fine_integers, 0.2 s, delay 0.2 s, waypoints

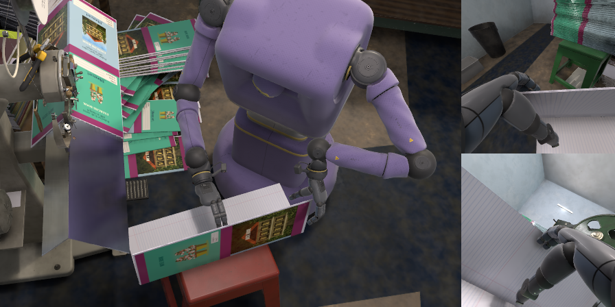R 658 42 654, 43 49 -76, 56 51 65, 83, tips 17 -11 104, 26 92 106, 7 92 106. L 495 251 652, 37 -34 -87, -33 -92 22, 79, tips 17 7 105, 26 -88 107, 7 -88 107. Camera 1331 355 2089, -52 -23 -82, -47 88 6
65800,4225,65363,10790,25427,9704,8260,1682,-1115,10412,2632,9230,10622,718,9230,10622,49490,25145,65240,27490,-4099,6141,7928,1654,725,10529,2632,-8764,10672,718,-8764,10672

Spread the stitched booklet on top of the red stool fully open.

65816,4221,65364,10792,25402,9724,7315,1682,-265,10512,2632,8228,10617,718,8228,10618,49724,25321,65151,27486,-4095,6142,7090,1654,225,10529,2632,-8364,10672,718,-8364,10672
